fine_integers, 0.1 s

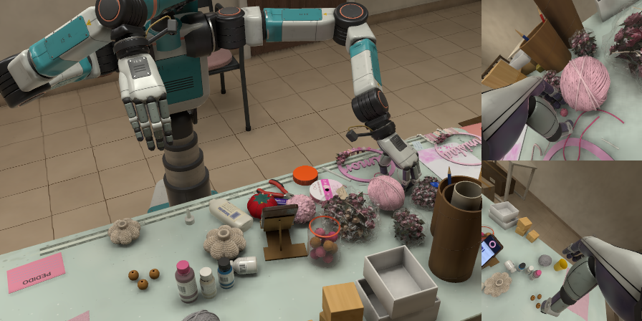R 613 -121 375, 0 0 -100, 100 0 0, 93, tips 15 -10 122, 21 103 119, 4 105 123, -13 105 119, -28 101 98. L 579 453 15, 0 0 -100, -91 -42 0, 34, tips 15 -23 122, 21 -72 123, 4 -72 122, -12 -72 120, -28 -74 107. Camera 1445 -208 876, -78 22 -59, 33 94 -8
61259,-12099,37547,-22211,-22208,20,9310,1482,-971,12204,2128,10338,11906,393,10506,12291,-1256,10535,11947,-2837,10149,9843,57942,45292,1498,-26470,16894,8,3388,1504,-2320,12196,2108,-7172,12292,416,-7244,12246,-1234,-7238,11971,-2795,-7386,10720

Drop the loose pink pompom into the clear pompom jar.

61253,-12075,37589,-22210,-22214,11,9310,1481,-970,12204,2128,10337,11907,393,10506,12291,-1256,10535,11947,-2837,10148,9843,57912,45216,1437,-26469,16889,13,3170,1504,-2520,12196,2108,-6972,12292,416,-7144,12246,-1234,-6938,11971,-2796,-6687,10820
